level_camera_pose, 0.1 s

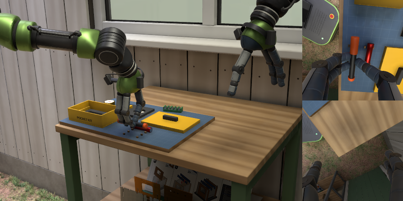R 243 248 865, 0 100 0, 87 0 49, 126, tips 0 -75 146, 12 74 147, -12 74 147. L -68 380 1000, 0 100 0, 57 0 82, 7, tips 0 13 145, 12 -12 146, -12 -11 146. Base. Camera 1237, -1 31 95, 100 4 0
R561562466500600500587500549126t500500500i500500500m500500500 L483595500500600500557500582007t500500500i500500500m500500500 B500500500

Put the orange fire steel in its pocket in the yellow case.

L478589505497600495557505582000t500490496i500508497m500508497
